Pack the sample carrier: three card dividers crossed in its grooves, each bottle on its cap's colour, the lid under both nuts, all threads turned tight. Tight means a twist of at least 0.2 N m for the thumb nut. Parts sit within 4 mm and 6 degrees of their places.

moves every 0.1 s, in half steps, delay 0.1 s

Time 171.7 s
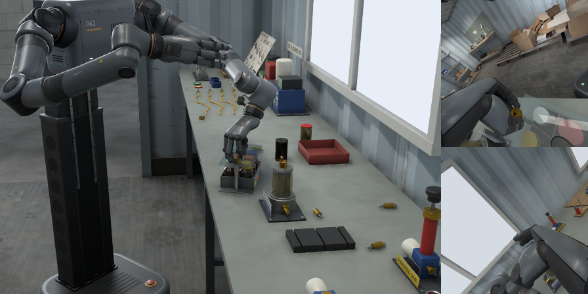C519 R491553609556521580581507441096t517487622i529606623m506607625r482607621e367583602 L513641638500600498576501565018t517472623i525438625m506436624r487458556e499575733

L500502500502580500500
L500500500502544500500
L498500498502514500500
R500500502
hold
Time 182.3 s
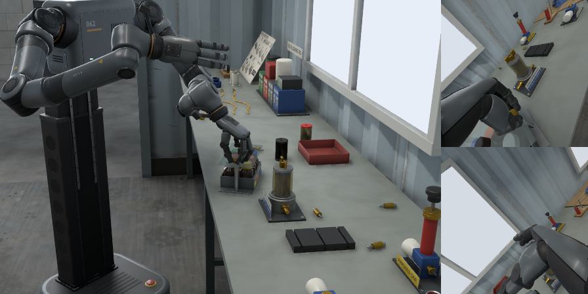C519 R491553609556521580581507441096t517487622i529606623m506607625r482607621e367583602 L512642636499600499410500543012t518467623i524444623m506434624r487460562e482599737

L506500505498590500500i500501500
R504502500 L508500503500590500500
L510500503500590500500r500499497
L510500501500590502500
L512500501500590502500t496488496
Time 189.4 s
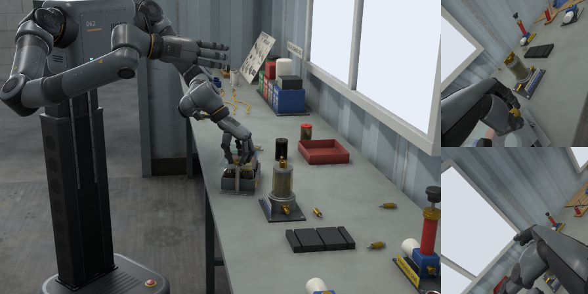C519 R491553609556521580581507441096t517487622i529606623m506607625r482607621e367583602 L513641633499600499410500543019t518471624i525439625m506431625r487460567e483598735

L502500504498590502500t500485495i500506498e546456550
L504500504498590502500m500507497r500500497
L506500501500590500500t499486496m500507498r500500497
L508500499500590500500
L508500499500588502500r500500497
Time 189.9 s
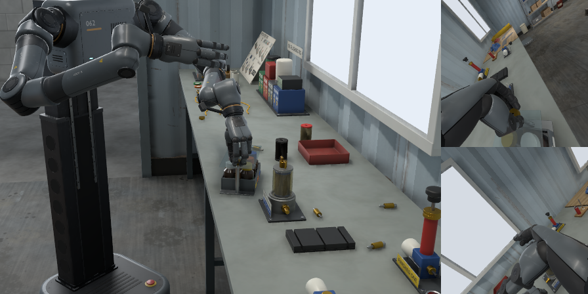C519 R491553610556521580581507441096t517487622i529606623m506607625r482607621e367583602 L512642634500600500473500596015t519469623i525441623m506434624r487460563e495586746

R502502496 L510500499500586502500t498486496
L510500497500588502500
R502502496 L510500495498590502500t497486496r500499497
L507498493498590502500
L505498492498588500500
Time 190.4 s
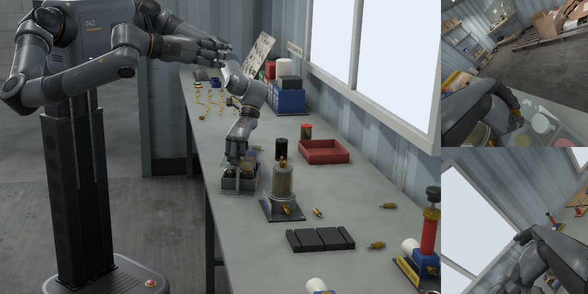C519 R491553610556521580581507441096t517487622i529606623m506607625r482607621e367583602 L513641635499600500553500585016t520470623i525441623m506434624r487459559e500575735

L503498490500576500500
L501498490500562502500t496486496r500499499
L499498490500554500500
L497498490500544500500
L495498490500524500500
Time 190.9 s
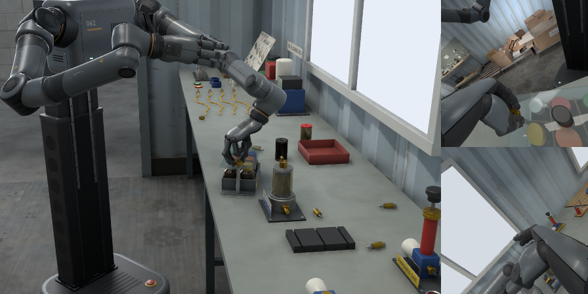C519 R491553610556521580581507441096t517487622i529606623m506607625r482607621e367583602 L514642635500600499594501534016t519469623i525441623m506434624r487458557e492570710

R500502494
hold
hold
L495496490t497491498i500502500m500504499
Lt500499500i500501500m500501500
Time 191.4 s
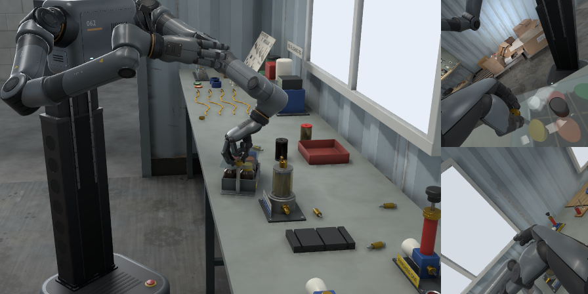C519 R491553610556522580581507441096t517487622i529606623m506607625r482607621e367583602 L514642635500600499597501524016t519469623i525441623m506434624r486458556e488567703

R500500496 L495494490t500501500i500499500m500499500
L495494490500496500500t500501500i500498500m500498500
L497496492500478500500t499501500i500498500m500497500
R502502500 L500496496498458500500t498501499i500498500m500497500
R502500502 L500496498498448502500t497504499i501493500m500495500r500501503
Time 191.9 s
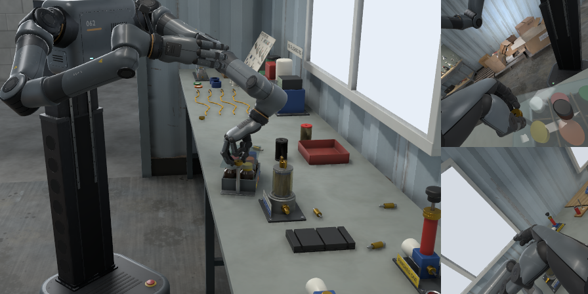C519 R491553609556521580581507441096t517487622i529606623m506607625r482607621e367583602 L513641634500600500595500531023t521474624i525438624m506432625r486458556e490569707

L498496500498446502500t496504499i501490500m500498500r500501505e535518579
L498498500500436500500t496504499i501492500r500501505
L498500500500416500500t498502500i500496501r500501506
L500500500500406500500t499500501r500501505
L498502502498408500500t500499501r500501504e505522580
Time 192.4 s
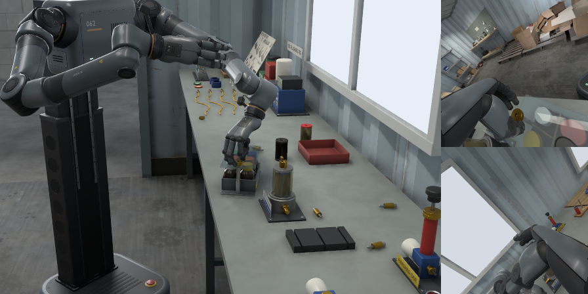C519 R491553609556521580581507441096t517487622i529606623m506607625r482607621e367583602 L514640633500600500560500580034t516479623i526428624m506429625r487459562e499574732

R500500502 L498502500498412500500e491534561
L498500498498414500500r500500501
L500498496498412498500
L500500496500408498500r500500501
R498500498 L502502498500400498500
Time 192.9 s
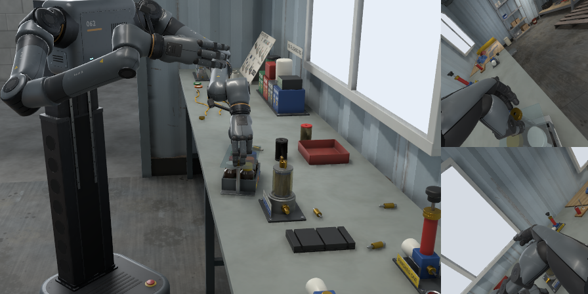C519 R491553609556521580581507441096t517487622i529606623m506607625r482607621e367583602 L513640634498600499481501598033t516478624i526428625m506429625r487460566e497583746

L504502498500390498500
L504502498502384498500
L502500500502382498500
L502500500502382498500
L502500500504390498500e455496397
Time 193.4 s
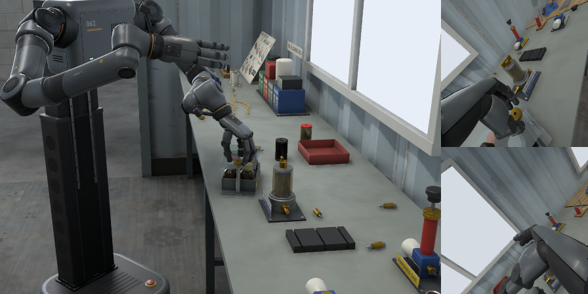C519 R491553609556521580581507441096t517487622i529606623m506607625r482607621e367583602 L514641633498600498406499535033t516478624i526428625m506429625r487460567e483598734

L498502502504432498500
L500500502504476498500
R502498506 L502500506
hold
R500500502 Lt500496500i500504500m500503500
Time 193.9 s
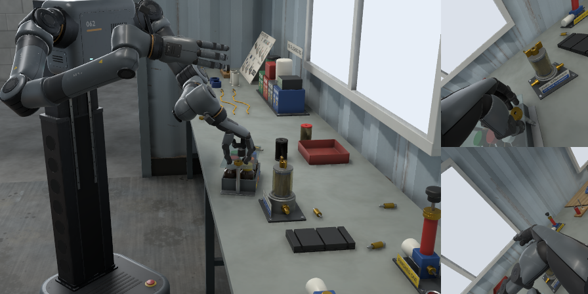C519 R491553609556521580581507441096t517487622i529606623m506607625r482607621e367583602 L514641633500600499401499483033t516478624i526428625m506429625r487460567e477597720

L500502498500498500500t500494500i499506500m500505500
Lt500494500i499506500m500505500
R498500498 L500502498500500500500t500494500i499506500m500505500
Lt500495500i500501500m500505500
L498502500t501497499i500503499m500501499
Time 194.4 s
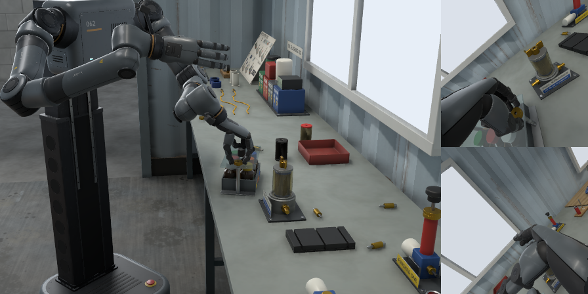C519 R491554609556521580581507441096t517487622i529606623m506607625r482607621e367583602 L514641633500600499402499483022t516472624i525434625m506434625r487460567e477597720

L498504500t501491497i500506498m500503498r500500498
Lt502486495i499509497m500506497r500500497
L498504500500506500500t501485495i499509497m500507497
L498502500500538500500i499509498r500500497e523500536
L500502500500572500500m500507498r500500497
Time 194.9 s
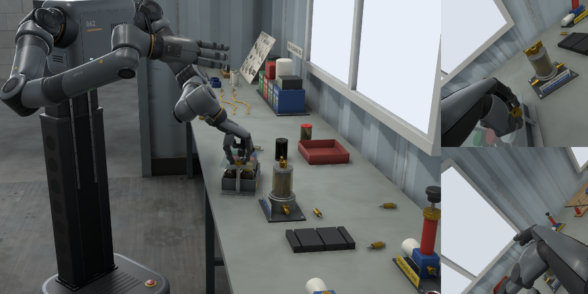C519 R491553609556521580581507441096t517487622i529606623m506607625r482607621e367583602 L514642633500600499401500485019t517470623i525434625m506434624r487460564e477597720

L500502500500588502500t502486496
L498502500500590502500r500500497
L498502498500590500500e542476569
L498502498500590500500
L498502498500590502500r500499497
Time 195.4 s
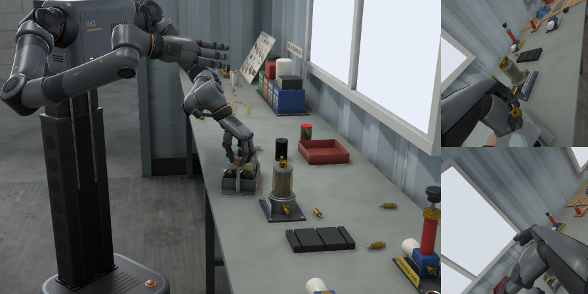C519 R491553609556521580581507441096t517487622i529606623m506607625r482607621e367583602 L514641633500600499419500558019t516470623i525436625m506435624r487460560e487594739

L498502498500590502500
L498502498498590502500
L498502498500590502500
L498504498502588502500r500499499
L500504498502586502500
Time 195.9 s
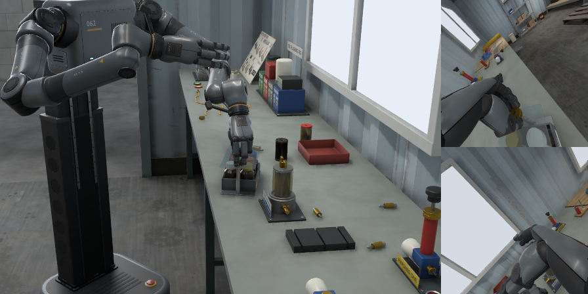C519 R491553610556521580581507441096t517487622i529606623m506607625r482607621e367583602 L514641634500600499490501599019t516471623i525436625m506435624r487459557e498581746

L500502498500588502500
L498502498500590502500
L498502498500590502500
L498502498502588502500
R500500498 L496502498502572502500
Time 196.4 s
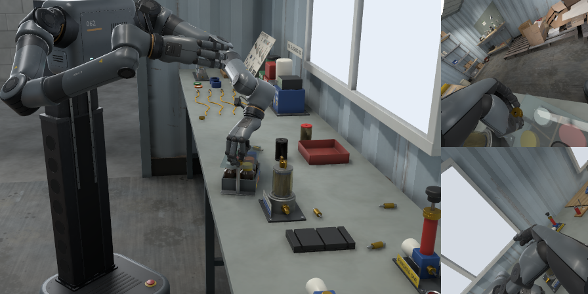C519 R491553610556521580581507441096t517487622i529606623m506607625r482607621e367583602 L514641634500600498566501575019t517471623i525436625m506436624r487458557e499573729

R500500498 L496502498502554500500
L496502498502544500500
L498500498502540500500
L496500498502532500500
L494502499502518500500t499484496m500504499r500499500
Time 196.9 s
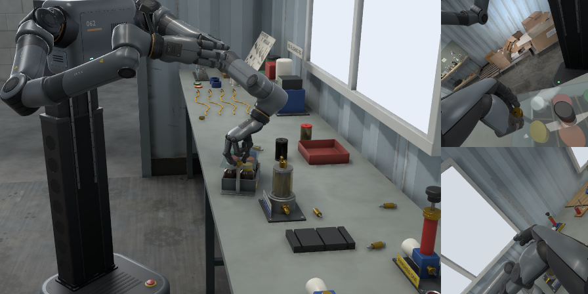C519 R491553610556521580581507441096t517487622i529606623m506607625r482607621e367583602 L514641634499600498595501532018t518471623i525436625m506436624r487458557e490568707

hold
hold
hold
L494500499t499491498i500504499m500502499
R498500496 Lt500499500i500501500m500501500
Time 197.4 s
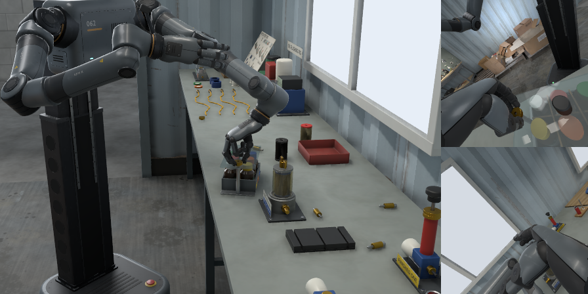C519 R491553610556521580581507441096t517487622i529606623m506607625r482607621e367583602 L514641634500600498597501525019t517471624i525436625m506436624r486457556e486566701

L494498499t501501500i500499500m500499500
L494498499502498502500t501501500i500498500m500498500
L498498498502482500500t500501500i500498500m500497500
L498498500502464500500t500501499i500497500m500497500
R502500504 L499500506500456500500t499503499i501494500m500495500r500501503
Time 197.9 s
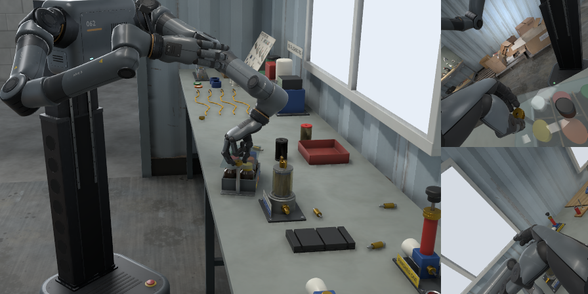C519 R491553609556521580581507441096t517487622i529606623m506607625r482607621e367583602 L514641633500600499595501530025t518476624i525434625m506434624r486457557e489567705

L499498506500454502500t499503499r500502506
L498498504500452502500m500496500r500503507
L500500500500434500500t499500500r500501506
L500502498500412498500t500499500r500500504
L500500500500406498500r500500503
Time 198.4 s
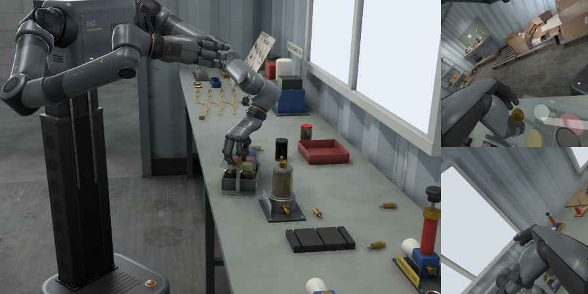C519 R491553609556521580581507441096t517487622i529606623m506607625r482607621e367583602 L514640633499600500570501572034t517479623i526428625m506429624r487460564e498574727

L498500502498410500500
L498500500498414500500
L498500498498414500500e481540538
R498500496 L498500494498412498500
L500502496500406498500
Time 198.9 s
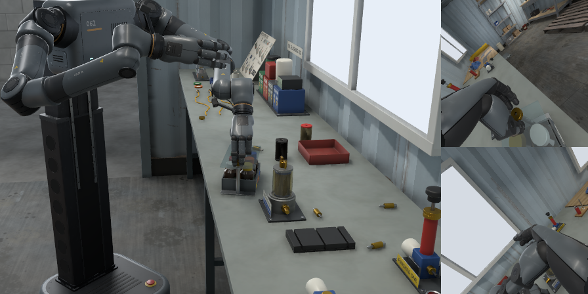C519 R491553610556521580581507441096t517487622i529606623m506607625r482607621e367583602 L514640634498600500493500600033t517478623i526428625m506428624r487460566e499580746

L502500498500396498500
L504500498500386498500
L504500498502382498500e448544428
L502500498502382498500
L502500498502384498500
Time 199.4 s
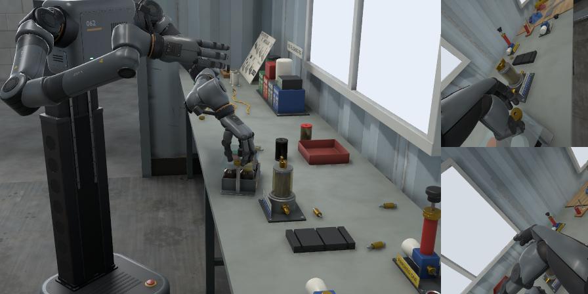C519 R491553609556521580581507441096t517487622i529606623m506607625r482607621e367583602 L514641633498600498413499549033t517478623i526428625m506428624r487460566e486595737

L500500500504402498500e452500406
L498500502504446498500
L500500504
L502500506502498500500
R502500504 L500500504
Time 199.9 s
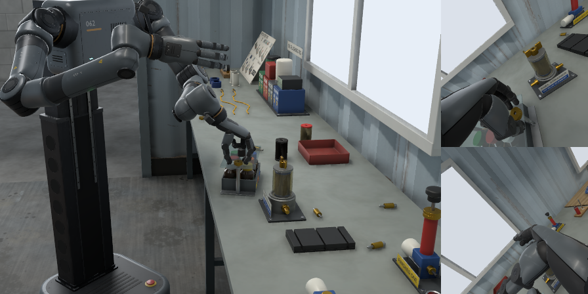C519 R491553609556521580581507441096t517487622i529606623m506607625r482607621e367583602 L514641633499600498401499483033t517478623i526428625m506428624r487460566e477597720

Lt500496500i499506499m500504500
L500502498
Lt500496500i499506500m500504500
R498498500 L500502498t500496500i500504500m500505500
L498502500i500504500
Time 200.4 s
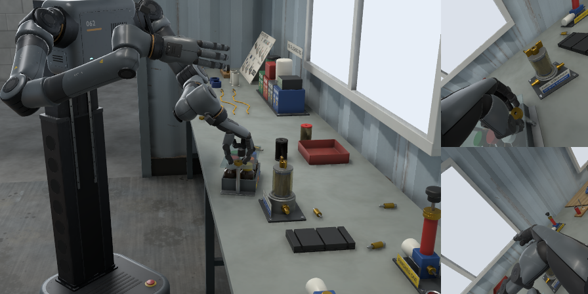C519 R491554609556521580581507441096t517487622i529606623m506607625r482607621e367583602 L514641633499600499401499483025t517474623i525434624m506432624r487460566e477596720

L498502500t500497500i500505500m500499500
L498504500t500499500i500499500
Lt500496499i500502499m500503499
L498504500500514500500t501490497i500505498m500508498r500500497
L498500500500548500500t501490497i499507498
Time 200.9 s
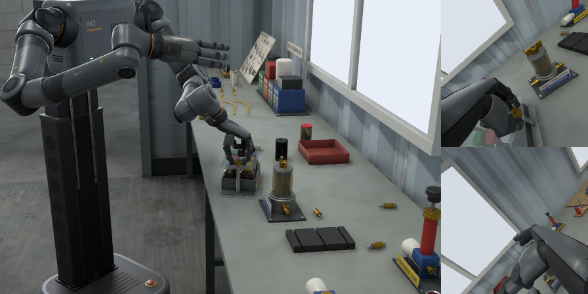C519 R491553609556521580581507441096t517487622i529606623m506607625r482607621e367583602 L514642633499600499401499483022t517472623i525435625m506432624r487460566e477597720

R500500502 L498500500500578500500t501490497r500500497
L498500502500588500500r500500497e547490580
L498498502498590500500t500489497m500507497r500500497
L500500500498590502500t500488496i500507498
L500500500500588502500r500500497
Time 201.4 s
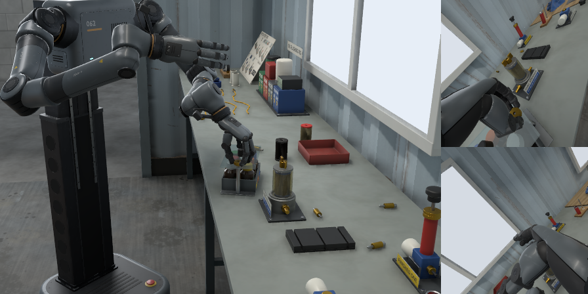C519 R491553609556521580581507441096t517487622i529606623m506607625r482607621e367583602 L514642633500600499412500548018t518470623i525437624m506434624r487460562e486595737

L500498500500588500500
L500498500500590500500t500487497i500505499r500499497e544444526
L500500500500590502500
L502500500500590502500
L502500500500586502500r500499499
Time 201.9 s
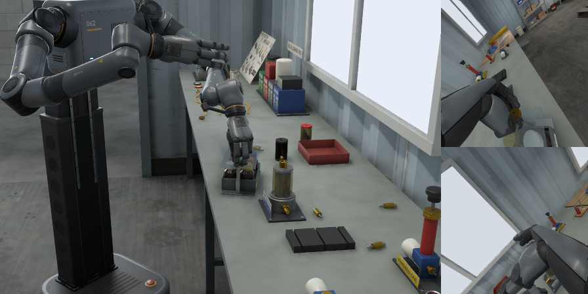C519 R491553609556521580581507441096t517487622i529606623m506607625r482607621e367583602 L513641633500600500478500598018t517471623i525438624m506435624r487459558e497583746

L504500500500586502500
L504500498500588502500
L502500496500590502500
L502500496500590502500
L502500496500584502500
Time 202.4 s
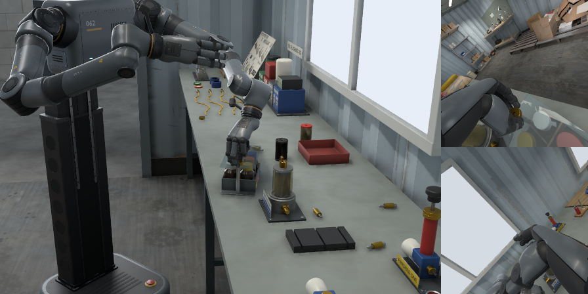C519 R491553610556521580581507441096t517487622i529606623m506607625r482607621e367583602 L514641634500600499557501582018t518471623i525438624m506435624r487458557e500573733

L500498494502564502500
L498498494502546500500
L498498494500538500500
L499498492500538500500
L496498494502532500500
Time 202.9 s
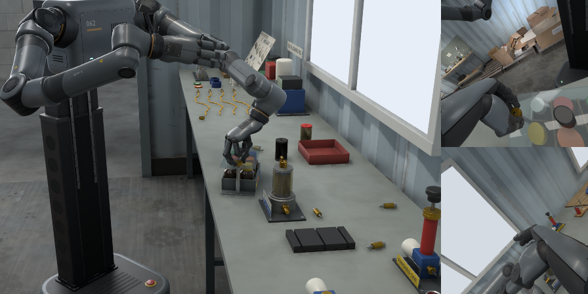C519 R491553610556521580581507441096t517487622i529606623m506607625r482607621e367583602 L514642634500600498592501539018t518471623i525437624m506435624r487458557e493569711

L494498495502518500500e453478436
Lt497487496i500507498m500506498r500499499
hold
hold
Lt498492498i500504499m500504499
